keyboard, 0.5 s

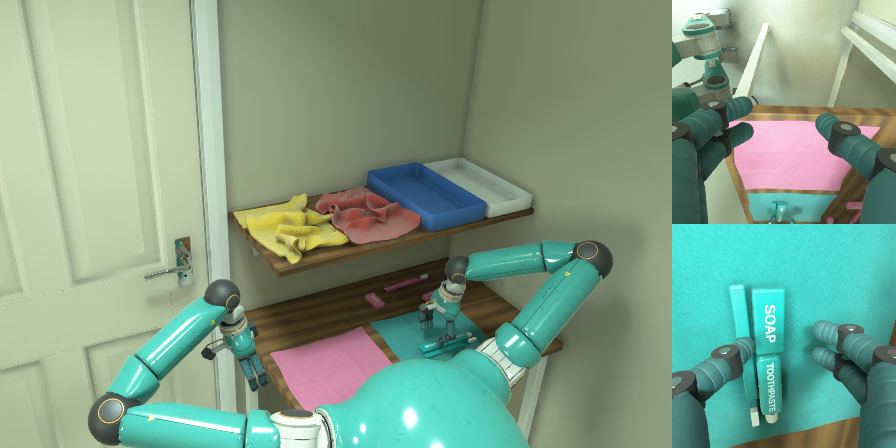R 301 1016 1357, -14 97 20, -49 -25 84, 45, tips 0 -32 146, 12 30 147, -12 30 147. L -154 946 1092, 22 97 14, -47 -2 88, 49, tips 0 34 145, 12 -32 147, -12 -32 147. Base. Camera 1069, 2 46 89, 100 -4 0

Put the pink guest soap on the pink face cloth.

R> a12 r5 w22 i4 q4 j3
